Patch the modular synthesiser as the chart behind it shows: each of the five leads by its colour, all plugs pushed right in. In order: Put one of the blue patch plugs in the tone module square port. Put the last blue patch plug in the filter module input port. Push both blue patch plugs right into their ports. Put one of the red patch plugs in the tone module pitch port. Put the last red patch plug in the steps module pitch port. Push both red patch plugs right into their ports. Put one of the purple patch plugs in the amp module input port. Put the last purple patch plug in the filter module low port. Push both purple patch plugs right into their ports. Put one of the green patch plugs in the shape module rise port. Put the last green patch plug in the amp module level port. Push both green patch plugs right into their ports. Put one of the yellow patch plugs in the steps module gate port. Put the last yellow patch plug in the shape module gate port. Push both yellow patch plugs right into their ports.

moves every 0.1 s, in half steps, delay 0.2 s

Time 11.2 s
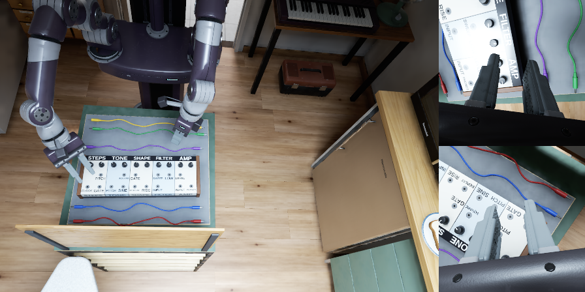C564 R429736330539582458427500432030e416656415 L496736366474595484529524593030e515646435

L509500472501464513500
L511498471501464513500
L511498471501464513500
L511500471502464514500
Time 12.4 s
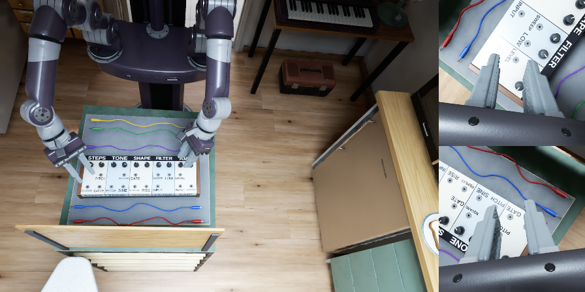C564 R429736330539582458427500432030e416656415 L503736345466587464446513583030e519651425

L512500468503466516500
L512498468502470514500
L510498469500474511500
L509498476500480509500
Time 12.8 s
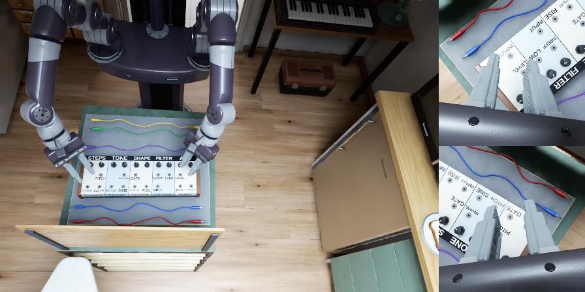C564 R429736330539582458427500432030e416656415 L505736337465584458427504568030e521653421

L507500486499488507500
hold
hold
hold
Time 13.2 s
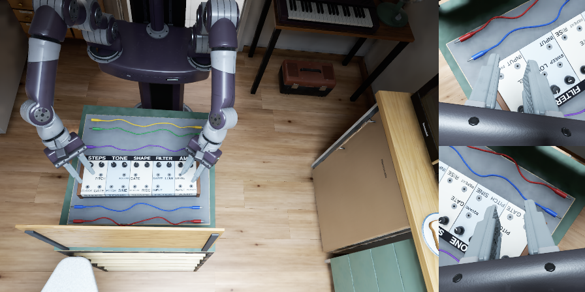C564 R429736330539582458427500432030e416656415 L506736334465582454420500561030e521654420

hold
hold
L499496503
R499496503
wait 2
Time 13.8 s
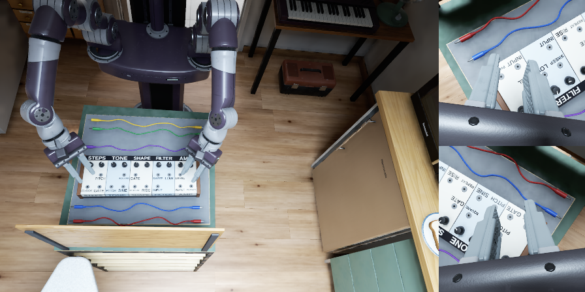C564 R429736330539582458427500432030e416656415 L506736334465582454421500561030e521654420

hold
R500500500497500503500 L503500501497500497500
R500502500492498506488 L504502498494502496492
R497506499485496511500 L505506496488506492500
R496510495481496515500 L507508490483508486500
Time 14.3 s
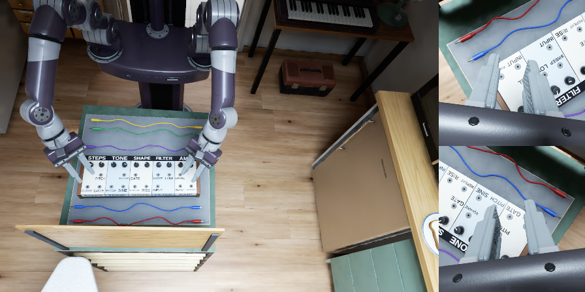C564 R429736330538582457427499432030e416656415 L506736334466582454421501561030e521654420

R494512492477494521500 L508512488478510481500
R494514492474494525500 L507514486477512477500
R495514494477494528500 L509516485477512473500
R495514494479494531500 L509514485480510470500
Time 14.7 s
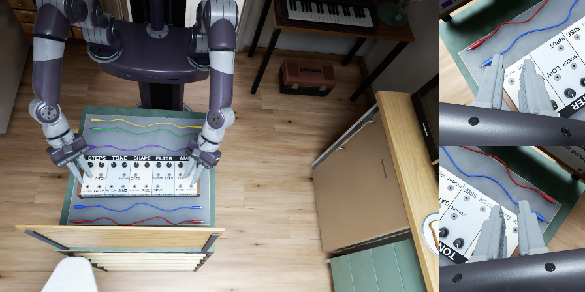C564 R428739328530579447431479431018e418654417 L508739331471578445426518565022e520655420

R495514494482494534500 L510512487482510469500
R492514492485494535500 L510514487486510469500
R495512494488494536500 L510514487488508468500
R495514494489494535500 L508514488490508467500
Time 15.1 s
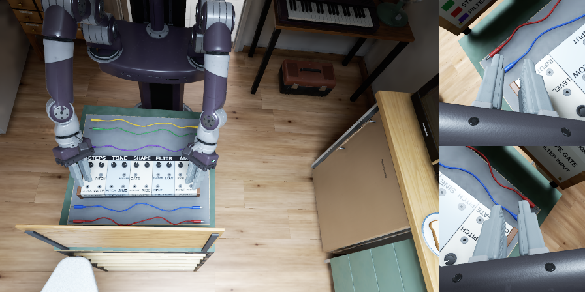C564 R427742327517576438440458432018e420655418 L509741328481575437436539566022e518657420

R495514494492494536500 L508512488489508465500
R493512494495494537500 L508512488493508464500
R495512494497494538500 L507512486497508464500
R495514494500496539500 L507514486500508465500
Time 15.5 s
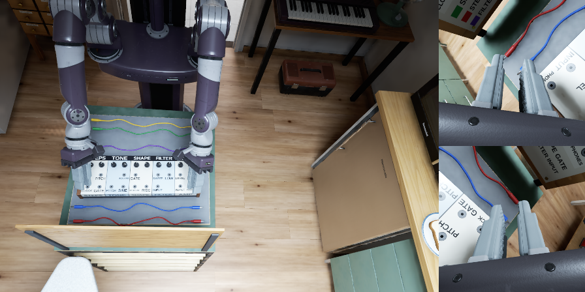C564 R426745325500574433457439433018e424656417 L511745325494573432451558565022e516660419

R495516494502496539500 L510514487502508464500
R494514496505496540500 L509512491506506464500
R494510496508498538500 L508512494511506466500
R496512495510498537500 L508512492515506469500
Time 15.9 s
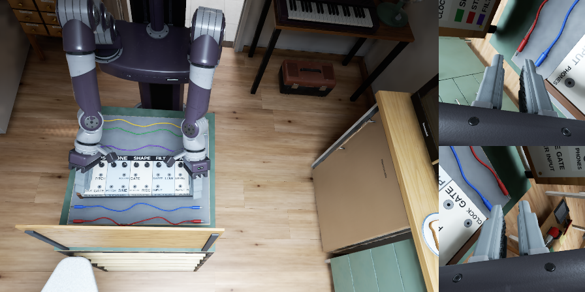C564 R424748323483572432479430432018e429658412 L512748321509571431472569567022e512659412

R496512495510498537500 L507512490516506473500
R495512494512498536500 L504510494516506477500
R496512495515500535500 L503506497512504484500
R496512495517502534500 L502500499509502490500
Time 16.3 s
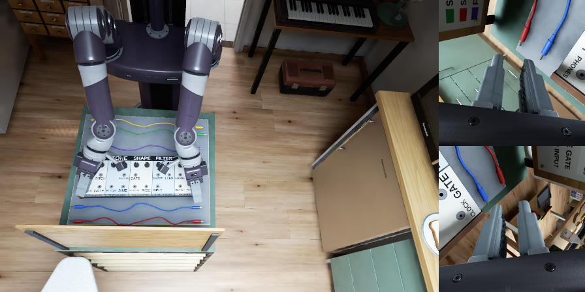C564 R423751321465569437499432427018e434662408 L514750318522574437490567574022e509663407

R494512496519502533500 L501500502
R493514494520504530500
R493514494524506529500
R495514494527506525500
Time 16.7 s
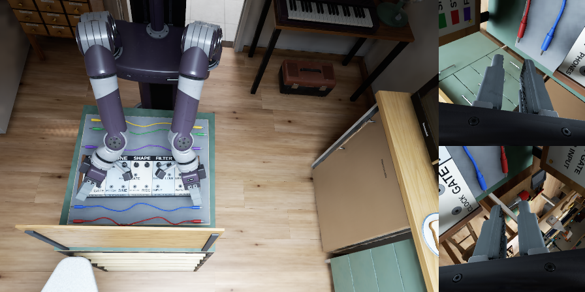C564 R422753320448566446514444419018e440669402 L514752318528576441496562578022e507665406

R495514494529508522500
R493516494531510517500
R492516492533510510500
R492518492533510505500
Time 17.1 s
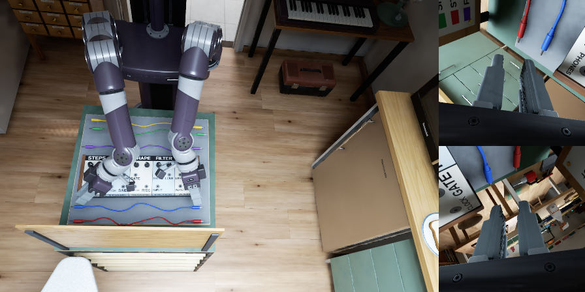C564 R421757318432564464518467407018e444684394 L514752318528576441496562578022e507665406

R492518492531508497500
R492520492529506491500
R495522494523504488500
R497524497517502488500
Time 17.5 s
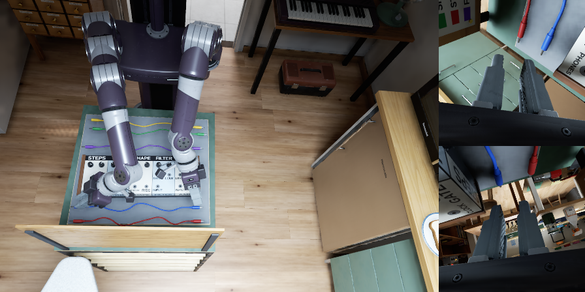C564 R419761316430570485511490401018e443701388 L514752318528576441496562578022e507665406

R496520502508502494500
R497514503
R499506503500500500500
hold
